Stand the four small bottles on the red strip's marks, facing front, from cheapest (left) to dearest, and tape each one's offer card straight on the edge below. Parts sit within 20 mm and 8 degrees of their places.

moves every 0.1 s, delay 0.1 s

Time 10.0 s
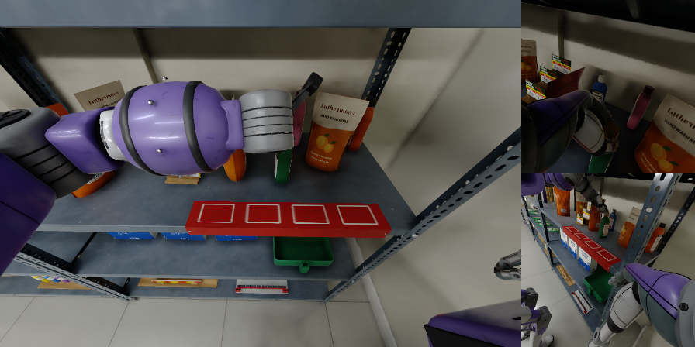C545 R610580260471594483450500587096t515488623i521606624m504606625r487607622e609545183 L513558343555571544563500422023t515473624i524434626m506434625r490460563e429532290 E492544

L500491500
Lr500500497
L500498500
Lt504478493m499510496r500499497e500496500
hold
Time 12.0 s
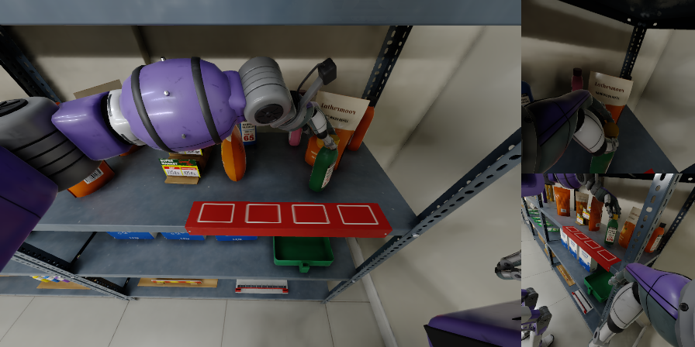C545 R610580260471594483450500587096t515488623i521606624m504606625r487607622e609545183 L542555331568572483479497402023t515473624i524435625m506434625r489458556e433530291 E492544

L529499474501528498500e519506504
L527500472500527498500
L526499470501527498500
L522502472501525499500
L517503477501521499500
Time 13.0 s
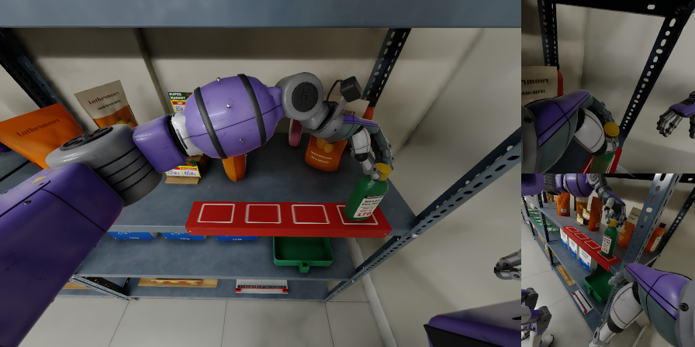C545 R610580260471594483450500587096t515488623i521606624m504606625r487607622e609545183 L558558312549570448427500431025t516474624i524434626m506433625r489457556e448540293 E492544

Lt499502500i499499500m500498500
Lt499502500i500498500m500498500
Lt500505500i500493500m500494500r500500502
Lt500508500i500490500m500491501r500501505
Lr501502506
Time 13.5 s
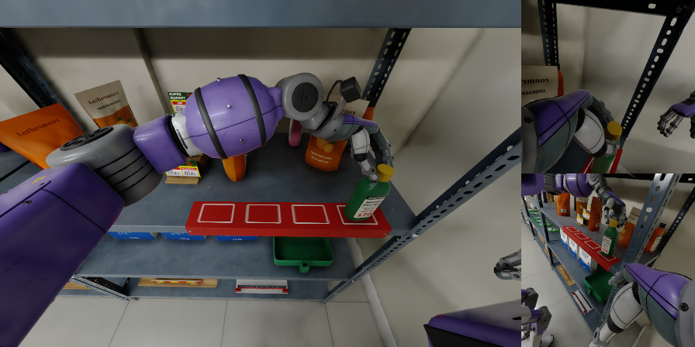C545 R610580260471594483450500587096t515488623i521606624m504606625r487607622e609545183 L558558312549570448427500431038t515479624i524426626m506427625r489458558e448540293 E492544

Li500496500m500496500r501502506
Lr500501505
hold
hold
Lr500500501
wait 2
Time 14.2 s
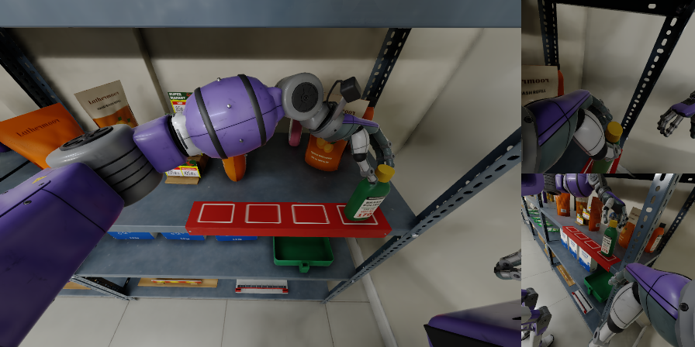C545 R610580260471594483450500587096t515488623i521606624m504606625r487607622e609545183 L558558312549570448427500431046t515484624i524422626m506423625r490460566e448540293 E492544

L502500497t500499500i500501500m500501500
L503499494t500497500i500504500m500502500
Lt500495500i500506500m500505500
Lt500495500i500506500
Lt500496500i500506500m500505500
Lt500496500i500506500m500505500
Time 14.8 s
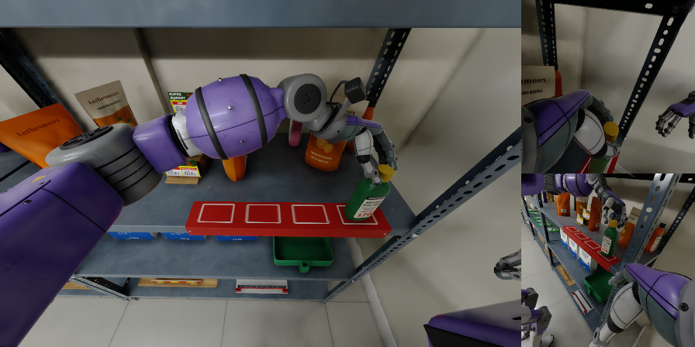C545 R610580260471594483450500587096t515488623i521606624m504606625r487607622e609545183 L558558311549570448427500431036t515479624i524429626m506427625r490460566e448539293 E492544

Lt500496500i500507500m500505500
Lt500496500i500504499m500505500
Lt500495500i500500499m500505500
Lt499500500m500505500
Lt500495499i499505499m500502499
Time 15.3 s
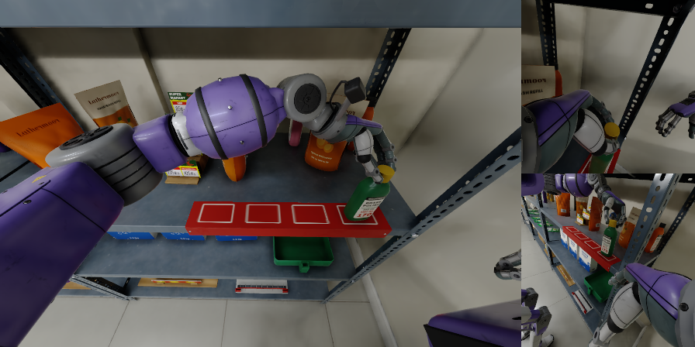C545 R610580260471594483450500587096t515488623i521606624m504606625r487607622e609545183 L558558311549570448427500431027t515476625i524433625m506434626r490460566e448539293 E492544

Lt501486496i499509498m500505497r500499498
Lt501482495i499510498m500506497r500500497
Lr500500497
L500496500m500507498r500500497
L500492500i498510498r500500497
L500492500t503483495i498511497m500508497
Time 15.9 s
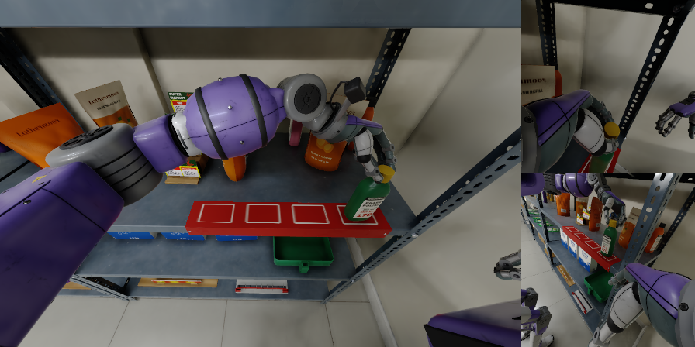C545 R610580260471594483450500587096t515488623i521606624m504606625r487607622e609545183 L558557311549570448427500431024t514473624i524435625m506434625r490460562e448539293 E492544

Lt504480494m499510496r500499497
L500498500t504478493i498513496m499511496
Lr500499497
Lm500510496r500499498
Lr500499498
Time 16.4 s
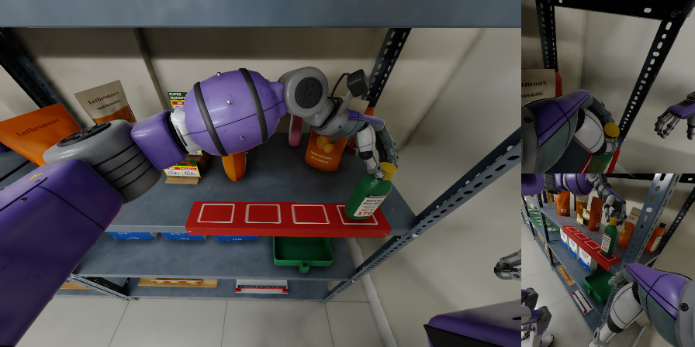C545 R610580260471594483450500587096t515488623i521606624m504606625r487607622e609545183 L558556311549570448427500431023t514473624i523435626m506435625r490459557e448538293 E492544

hold
hold
L502501502500503500500e505496501
L504503504500505500500e509497501
L503505503e505499500
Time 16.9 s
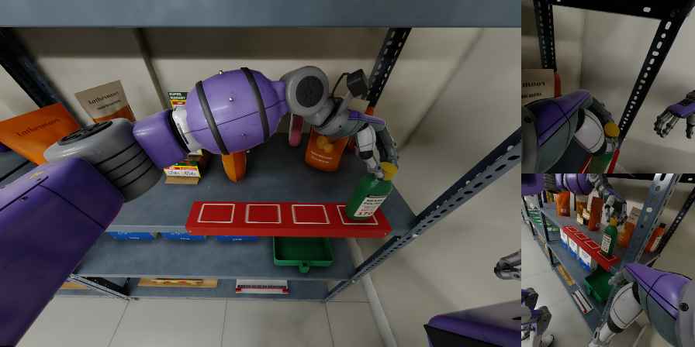C545 R610580260471594483450500587096t515488623i521606624m504606625r487607622e609545183 L559556311547570446425500434023t514473624i523435626m506435625r490458556e450537293 E492544

L501506501t503483495i499510497m500507497r500499500e501498500
L500504500t501494499i500503499m500503499e499498500
Lt500501500i500499500m500499500r500501500e500499500
Lt500501500i500499500m500499500r500501500
Lt500502500i499498500m500498500
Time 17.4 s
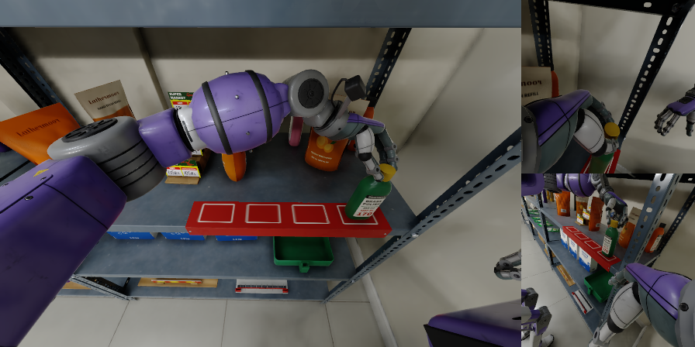C545 R610580260471594483450500587096t515488623i521606624m504606625r487607622e609545183 L559558312547570446424500435027t515475624i524433626m506433625r490458556e450537293 E492544

Lt500502500i499498500m500498500
Lt500505500i500493500m500494500r500500502
Lt500508500i500490500m500491500r500501505
Lm500492500r500502506
Lr500501506
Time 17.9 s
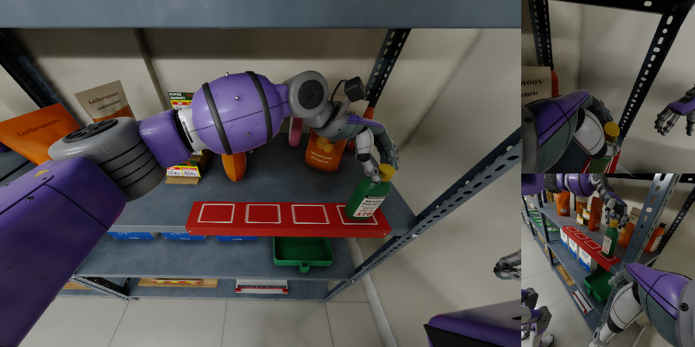C545 R610580260471594483450500587096t515488623i521606624m504606625r487607622e609545183 L559559312546570446424500435043t515483624i523424626m506424625r490459561e450537293 E492544

Li501499500r500500505
hold
Lr500500502
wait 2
L497495503t500503500i500497499m500497500
L495490506
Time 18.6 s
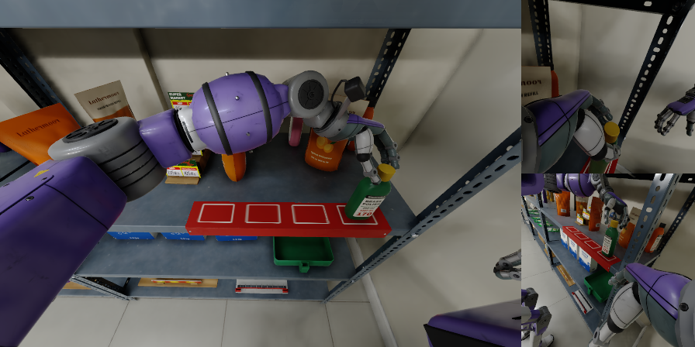C545 R610580260471594483450500587096t515488623i521606624m504606625r487607622e609545183 L559558312546570446424500435047t515484624i524422626m506423625r490460566e450537293 E492544

L493486509i500498500
L490486512
L480488522501496499500
L470491534502492498500
L465494540502489498500e476498498
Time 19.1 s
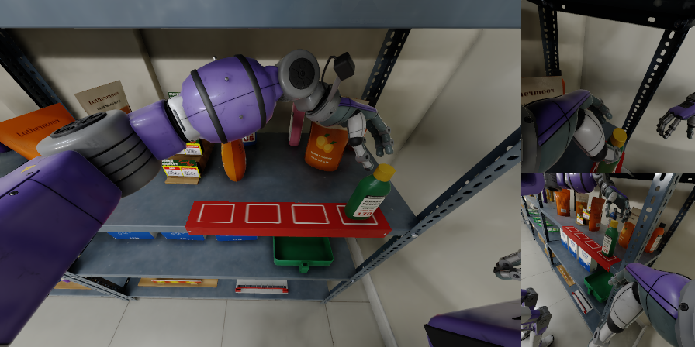C545 R610581260470594483450500587096t515488623i521606624m504606625r487607622e609545183 L552552320549570449427501432052t515487624i524420626m506420625r490460566e445535293 E492544

L464497541502488498500e475497497
L465496541502488498500
L464496542502487498500
L464495541502487498500
L464494541502487498500
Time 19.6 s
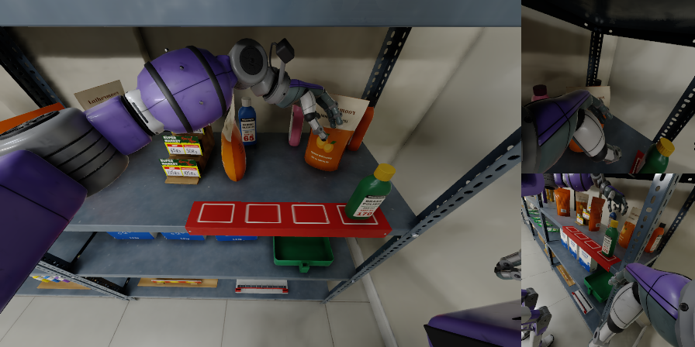C545 R610580260471594483450500587096t515488623i521606624m504606625r487607622e609545183 L534549342562570464444506417052t515487624i524420626m506420625r490460566e435534291 E492544

L465493540501487499500
L465491540501487499500e492492498
L467490536501488499500e494490499
L468491533500488499500
L466492533499487499500
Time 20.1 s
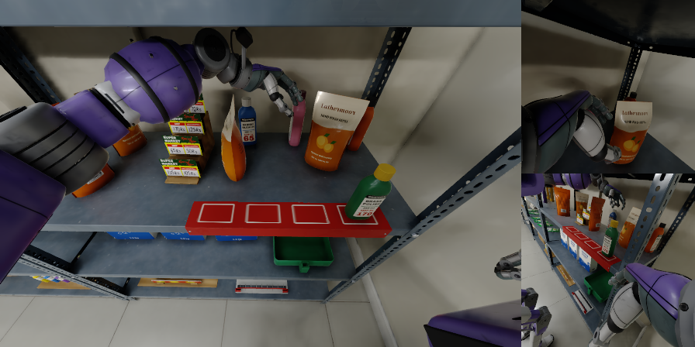C545 R610580260471594483450500587096t515488623i521606624m504606625r487607622e609545183 L515545363570569480464509407052t515487624i524420626m506420625r490460566e431531290 E492544

L463493535499486499500
L460496534498485499500
L458500533498485499500
L457505530497485499500
L457509527496486499500
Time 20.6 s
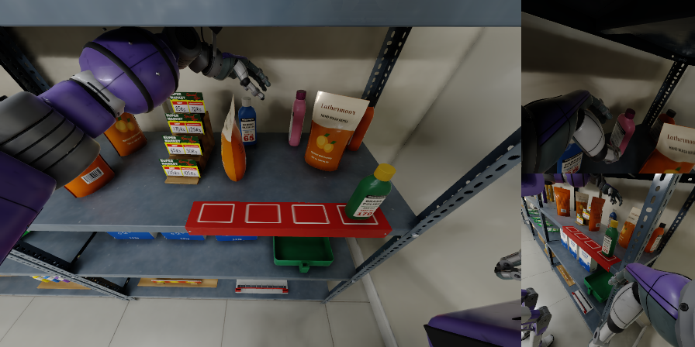C545 R610580260471594483450500587096t515488623i521606624m504606625r487607622e609545183 L495543381574567496489506401052t515487624i524420626m506420625r490460566e431529290 E492544

L459513522496487500500
L465515517496489500500
L478510510498493500500
hold
hold
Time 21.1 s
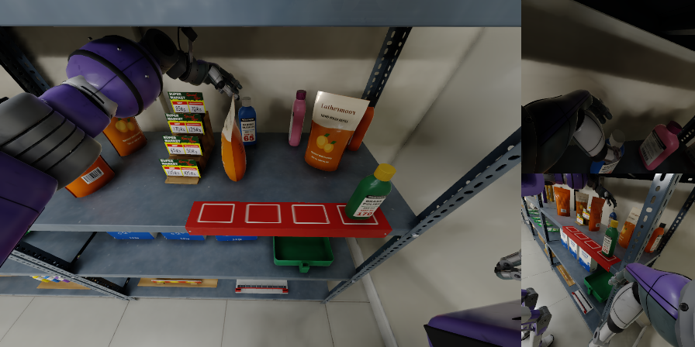C545 R610580260471594483450500587096t515488623i521606624m504606625r487607622e609545183 L478548390575566505507500400052t515487624i524420626m506420625r490460566e431530290 E492544

hold
hold
L508508500t500496500i500503500m500503500e501500501
L515516500t501496500i500502500m500502500
L517517500t501488499i499505499m500505499r500500498
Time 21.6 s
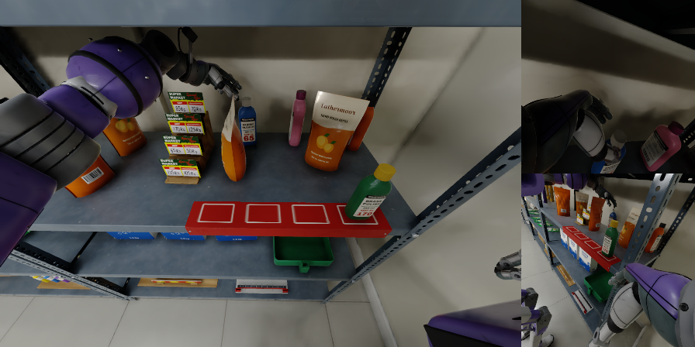C545 R610580260471594483450500587096t515488623i521606624m504606625r487607622e609545183 L480551390575566506507500400049t515485624i524421626m506421625r490460566e431531290 E492544

L515514500t500498500i500502500m500501500r500500501
L509509500t500491499i499506499m500505499r500500499
Lt500504500i500499500m500500501r500500501
Li500499500
Lt500500501i500501501m500501501
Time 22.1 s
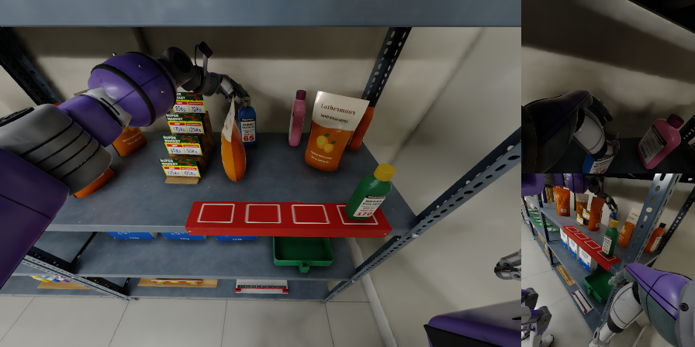C545 R610580260471594483450500587096t515488623i521606624m504606625r487607622e609545183 L485555390575566506507500400038t515479624i523425625m506425625r490460565e432533291 E492544

Li500504501m500505500
Lt500496500i500505500m500506499
Lt500495500i500507500m500506500
Lt500495500i500507500m500505500
Li500506500m500505500
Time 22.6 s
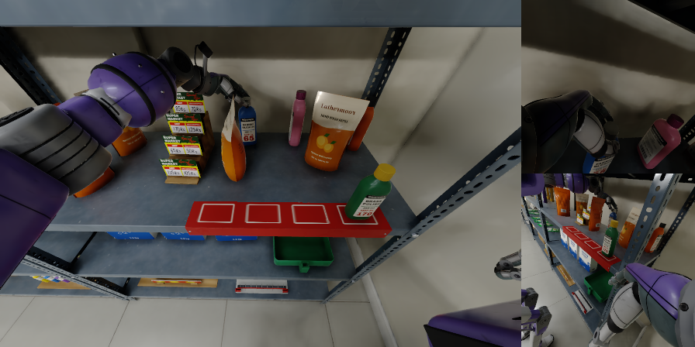C545 R610580260471594483450500587096t515488623i521606624m504606625r487607622e609545183 L485555390575566506507500400029t515476624i523431626m506431625r490460566e432533291 E492544

Lt500499500i500502500m500506500
Lt500495499i500504499m500502499
Lt501486497i499508498m500505498r500500498
Lt502477493i499511496m500508496r500500497
L500499500t502476492i498512496m500510496
L500495500t502476492i498513496m499511496r500500497
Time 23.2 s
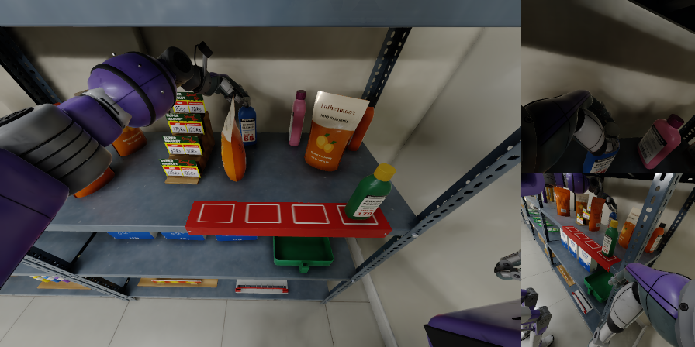C545 R610580260471594483450500587096t515488623i521606624m504606625r487607622e609545183 L485555390575566506507500400023t515473624i524435626m506434625r490460564e432533291 E492544

L500490500r500500497
L500490500
L500495500r500499497
L500498500
hold
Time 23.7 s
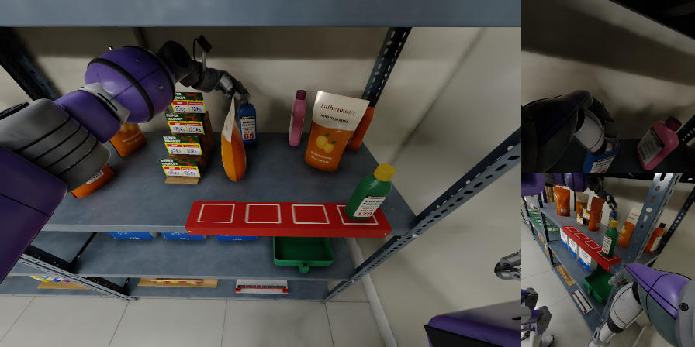C545 R610580260471594483450500587096t515488623i521606624m504606625r487607622e609545183 L485553390575566506507500400023t515473624i523435626m506434625r490459559e433531291 E492544

Lr500499497
hold
hold
L510491491500503500500
L520482481501507500500
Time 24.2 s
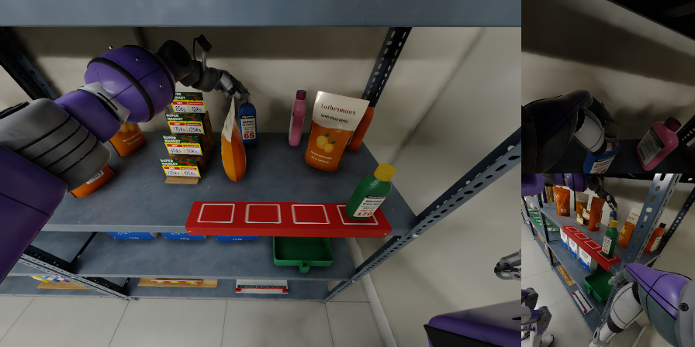C545 R610580260471594483450500587096t515488623i521606624m504606625r487607622e609545183 L485553390575566505507500400023t514473624i523435626m506434625r490458556e432531290 E492544

L528476470501510500500
L530478464501511499500
L530481458501512499500t505477492m500512495r500499500e481495494
L527487455501512499500e480496493
L524493453500512499500e480499491
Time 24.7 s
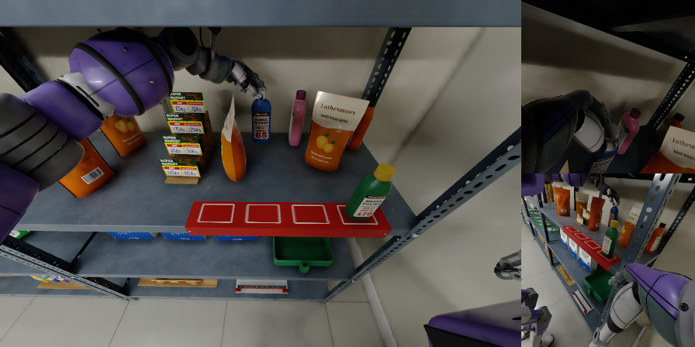C545 R610580260470594483450500587096t515488623i521606624m504606625r487607622e609545183 L500542372575566493489503401023t515473624i523435626m506434625r490457556e423528287 E492544

L520498452500511499500e480502491
L516501450500510498500e478504490
L513505450500509499500e477505488
L509506453499508499500e481504489
L505507456499506499500e481504488
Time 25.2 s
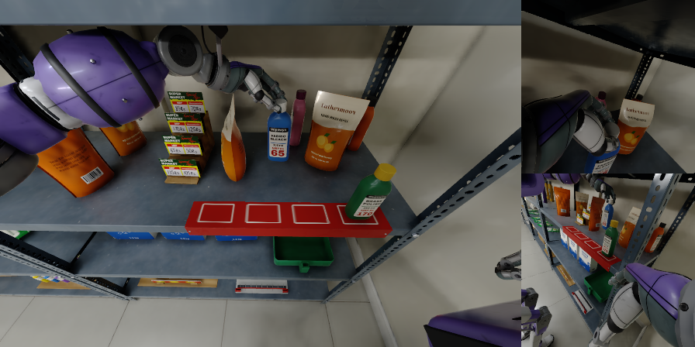C545 R610580260470594483450500587096t515488623i521606624m504606625r487607622e609545183 L510542346574565481472504404023t516473624i523435626m506435625r490457556e412529282 E492544

L500509460499505499500e480504487
L495510463499504500500
L489510466t502477493m500510496
L484510468
L476510470499499500500
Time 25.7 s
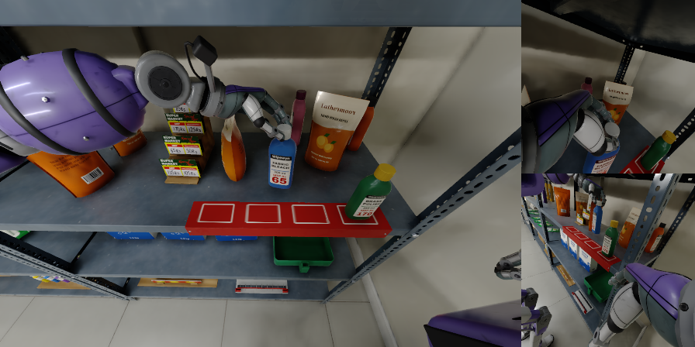C545 R610580260470594483450500587096t515488623i521606624m504606625r487607622e609545183 L508548326573564476466503406023t516473624i523435626m506435625r490457556e400531273 E492544

L470508474498497501500
L461506479499495501500
L455505483499492501500e467498458
L448504487499490501500e469496453
L446503489499488502500e472496450
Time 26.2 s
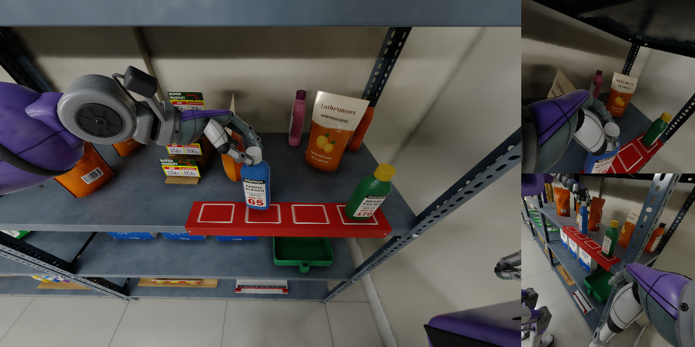C545 R610580260470594483450500587096t515488623i521606624m504606625r487607622e609545183 L489552314574565482476501403023t515473624i523435626m506435625r490457556e384532253 E492544

L449502491499488502500e478497452
L458503493499490501500
L475505496500494501500
L491509499t502482495i499510497m500508497
L500506500t500494499i500503499m500503499
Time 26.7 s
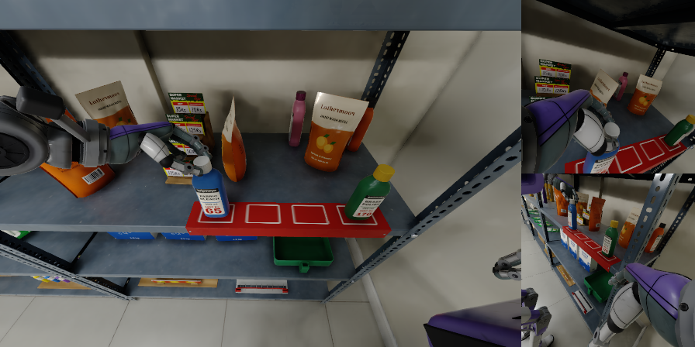C545 R610581260470594483450500587096t515488623i521606624m504606625r487607622e609546183 L469555311575566494492500400023t515473624i523435626m506435625r490457556e378532236 E492544

Lt500501500i500499500m500499500
Lt500501500i500499500
Lt500501500i499498500m500498500
Lt500502500i500498500m500498500
L500500500t500505500i500494500m500494500r500501501
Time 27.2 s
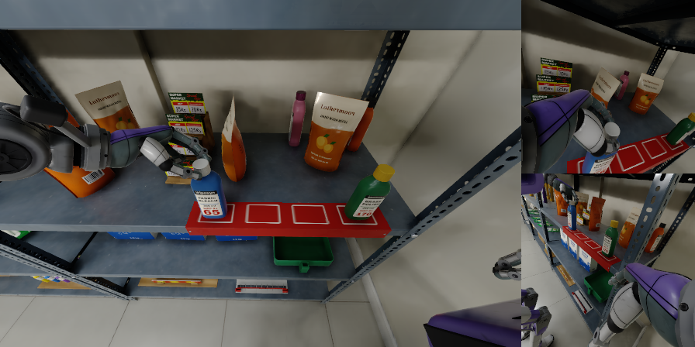C545 R610581260471594483450500587096t515488623i521606624m504606625r487607622e609546183 L469556311575566494492500400028t515476625i523433626m506433625r490457556e378532236 E492544

Lt500509500i500490500m500488500r500501505
Lt500507500m500489500r500503506
Lm500495500r500502507
Lm500501500r500501505
Lm500502500
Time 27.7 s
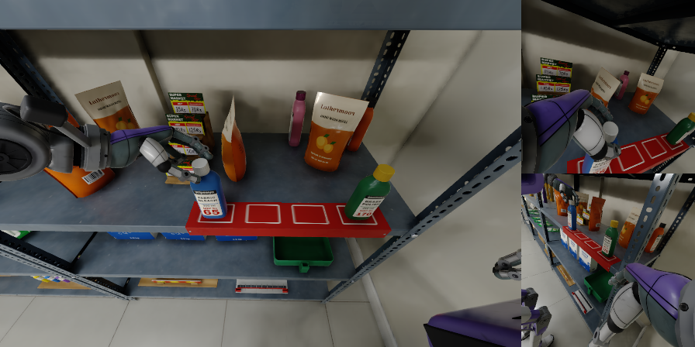C545 R610581260471594483450500587096t515488623i521606624m504606625r487607622e609546183 L469556311575566494492500400047t515484625i523423626m506421625r490460563e377532236 E492544

Lr500500502
hold
hold
L496496500t500502500i500497500m500497500
L492491501
L488487501
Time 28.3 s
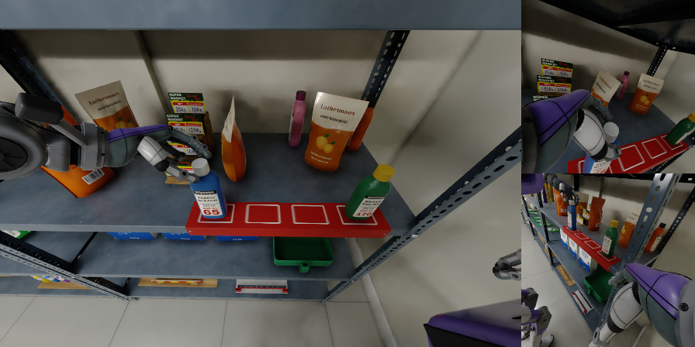C545 R610581260471594483450500587096t515488623i521606624m504606625r487607622e609546183 L467554311575566494492500400050t515485625i523420626m506420625r490460566e377532235 E492544

L490485502
L509484504501501498500t500501500
L532485507501502497500
L547491509501503497500e514497540
L551499510500502497500e519497544
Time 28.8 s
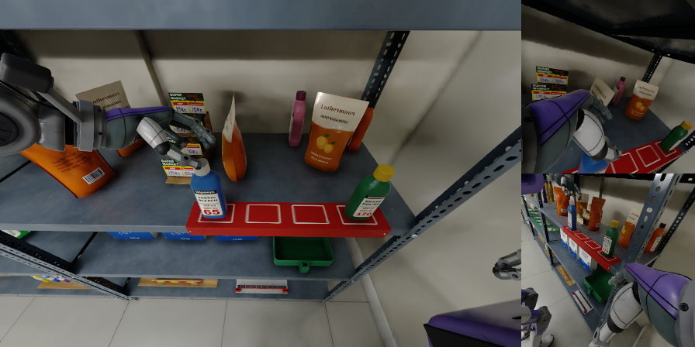C545 R610581260471594483450500587096t515488623i521606624m504606625r487607622e609545183 L476547314576564493489501401052t515487625i523420626m506420625r490460566e380530244 E492544

L551505511
L549507513499501498500
L547508516499500499500
L543508520499498499500
L537506523499496500500e532503534
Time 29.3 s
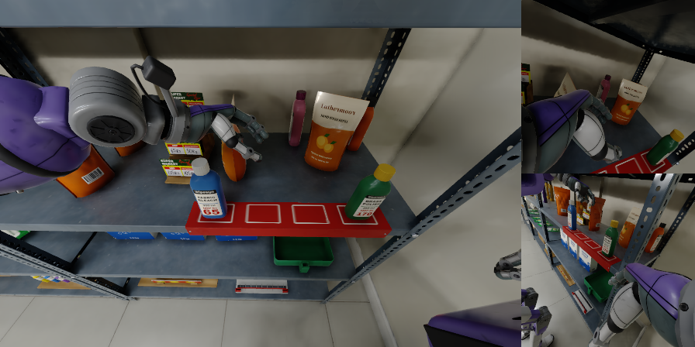C545 R610580260471594483450500587096t515488623i521606624m504606625r487607622e609545183 L501550321578562491489500401052t515487625i523420626m506420625r490460566e394532267 E492544

L534504527499494500500e532501531
L530501534499492500500e535501529
L529500540500490500500e536501527
L524499546500488500500e537499524
L519498548500487500500
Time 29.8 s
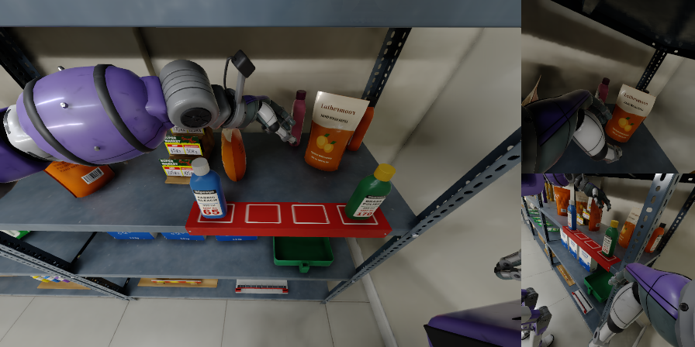C545 R610580260471594483450500587096t515488623i521606624m504606625r487607622e609545183 L517550341579562501503498400052t515487625i523420626m506420625r490460566e413532282 E492544

L514496550500486501500
L510496550500486501500
L507495552501485500500e537495514
L504495551501484500500e536493511
L503493550501483500500e540493510
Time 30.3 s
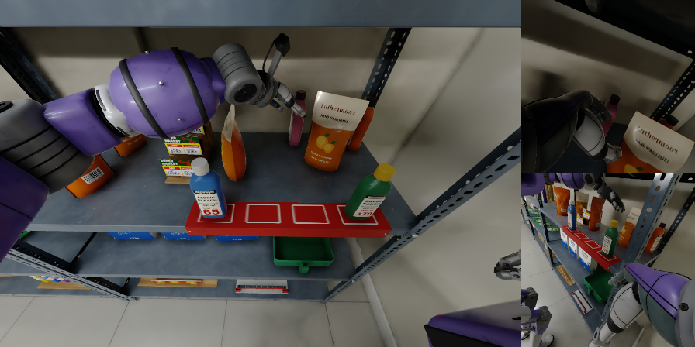C545 R610580260471594483450500587096t515488623i521606624m504606625r487607622e609545183 L523548368576562520528498404052t515487625i523420626m506420625r490460566e432530291 E492544

L502492548502483500500e542493508
L503491544502483500500e544492505
L503492538502485501500e544489503
L501495524501490501500e529491500
L499497509
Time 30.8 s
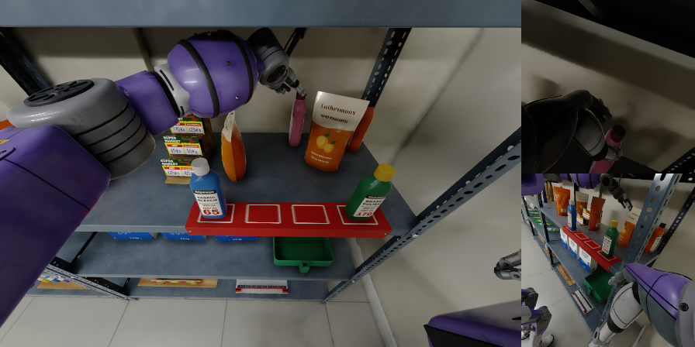C545 R610580260471594483450500587096t515488623i521606624m504606625r487607622e609545183 L524545388568562539550499414052t515487625i523420626m506420625r490460566e453525293 E492544

hold
hold
hold
hold
L506508504t500499500i500501500m500501500
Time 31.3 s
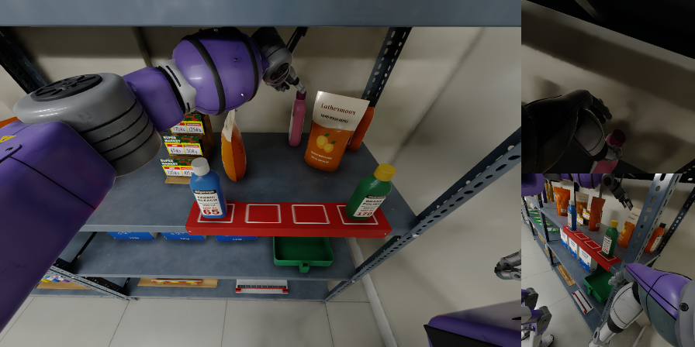C545 R610580260471594483450500587096t515488623i521606624m504606625r487607622e609545183 L524544389567562540551500414052t515487625i523420626m506420625r490460566e453525293 E492544

L512515507t500493499i500503499m500503499r500500499
L514517508t500498500i500502500m500502500r500500501
L511513508t500496500i500502500m500502500r501500500
L506508504t500489498i500506499m500506499r500500498
Lt500498500i500501500m500501500r500500499
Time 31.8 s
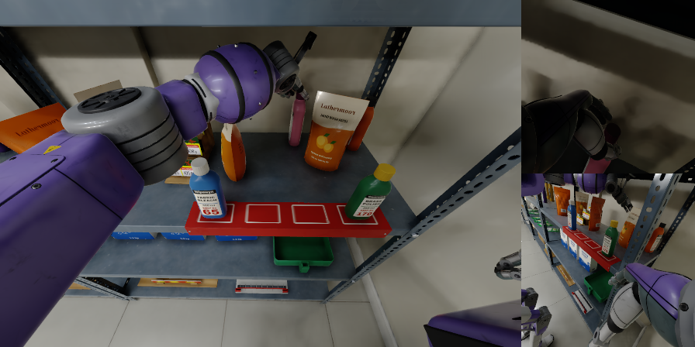C545 R610580260471594483450500587096t515488623i521606624m504606625r487607622e609545183 L529551392567562540551500414041t515480624i523424625m506423625r490460566e463528293 E492544

Lt500503500i501500500m500500501r500500501
Lt500501501i500501501m500501501
Lt500497500i500505500m500504500r500500501
Lm500505500
Lt500496500i500505500m500505500
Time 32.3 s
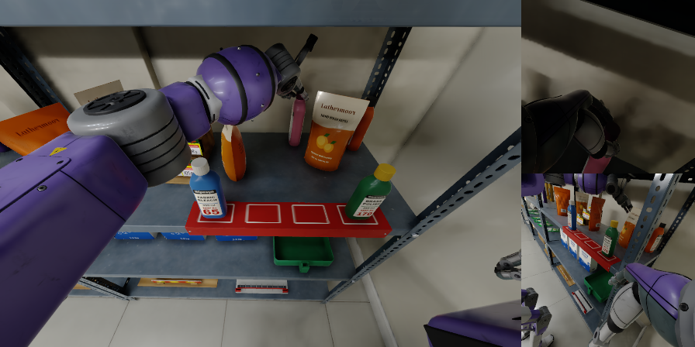C545 R610580260471594483450500587096t515488623i521606624m504606625r487607622e609545183 L529551392567562540551500414034t515477624i524428625m506427625r490460566e463528293 E492544

Lt500497500i500505500m500505500
Lt500497500i500505500m500505500
Lt500497500i500505500m500505500
Lt500496500i500500499m500505500
L500500500t500497499i500502499m500502499
Lt501488497i499506499m500505498r500500497
Lt501481494i499511498m500508496
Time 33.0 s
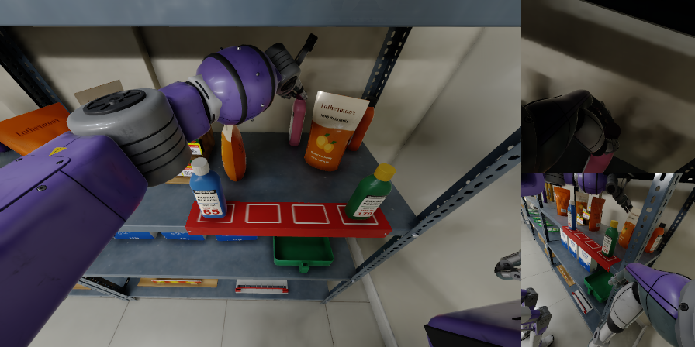C545 R610580260471594483450500587096t515488623i521606624m504606625r487607622e609545183 L529551392567562540551500414026t516474624i524433625m506434626r490460566e463528293 E492544

Lt501485496i499508498m500507497r500500497
L500499500t501485496i499509498m500508497r500500497
L500494500r500500497
L501490500r500500497
L501491500t502484495r500500497
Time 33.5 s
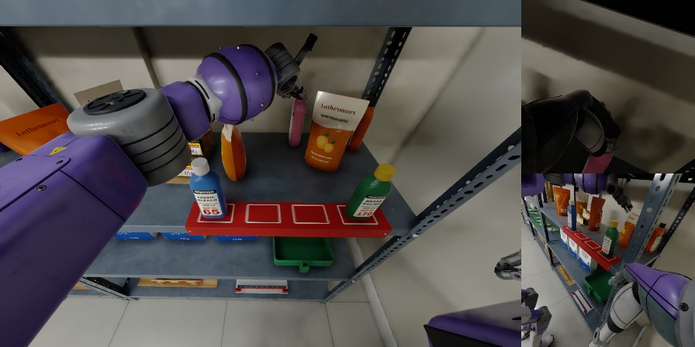C545 R610580260471594483450500587096t515488623i521606624m504606625r487607622e609545183 L529550392567562540551500414023t514473624i524434626m507435625r490460561e463527292 E492544

Lt503481495i498510497m499509497
L499497500t504479494i498511497m499510497r500499497
Lt504478493i498512496m499510496
Lt505478493
L499499499r500499499
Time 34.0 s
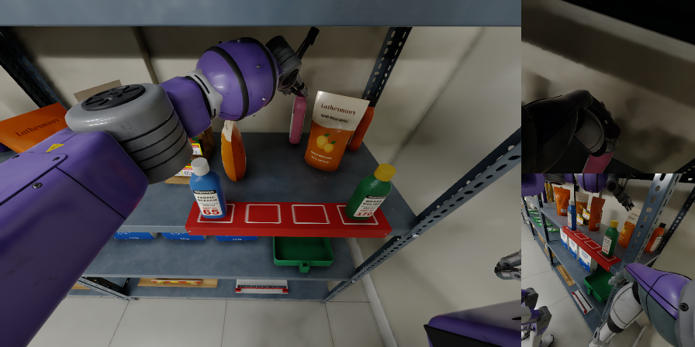C545 R610580260471594483450500587096t515488623i521606624m504606625r487607622e609545183 L529548393567562540551500414023t514473624i523434626m506435625r490459557e464527292 E492544

hold
hold
L495498492499507500500r499499499
L491496484499515501500
L486496478499519501500e456501502
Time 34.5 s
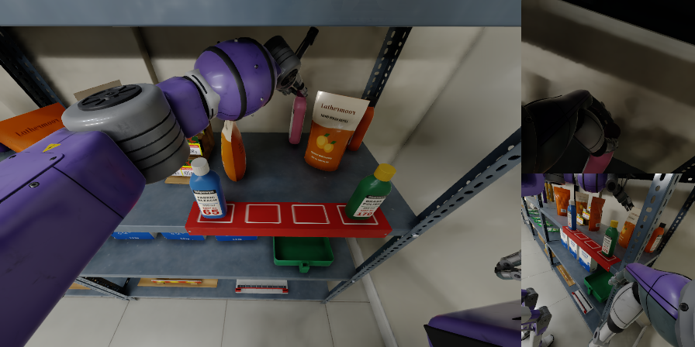C545 R610580260470594483450500587096t515488623i521606624m504606625r487607622e609545183 L528548390569563535546499411023t515473624i523434625m506435625r490457556e456528293 E492544

L486497474499520500500e456503499
L486498468499522500500e455506497
L486499462500524500500e455511494
L486498457500525499500e458512492
L487496453500525499500e461511490
